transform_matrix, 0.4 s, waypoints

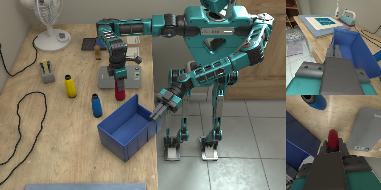R 335 -456 124, 0 0 -100, -94 -34 0, 35. L 531 -309 131, 72 -65 -24, -66 -75 0, 7. Camera 1315 -357 1075, -69 0 -72, 1 100 0
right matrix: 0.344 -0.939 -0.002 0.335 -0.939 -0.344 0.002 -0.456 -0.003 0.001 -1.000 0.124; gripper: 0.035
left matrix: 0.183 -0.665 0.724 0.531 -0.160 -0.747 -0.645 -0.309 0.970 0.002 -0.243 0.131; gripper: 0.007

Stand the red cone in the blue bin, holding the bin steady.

right matrix: 0.343 -0.939 0.004 0.335 -0.939 -0.343 -0.002 -0.457 0.003 -0.003 -1.000 0.140; gripper: 0.026
left matrix: 0.183 -0.664 0.725 0.531 -0.163 -0.748 -0.644 -0.309 0.970 0.000 -0.245 0.132; gripper: 0.000
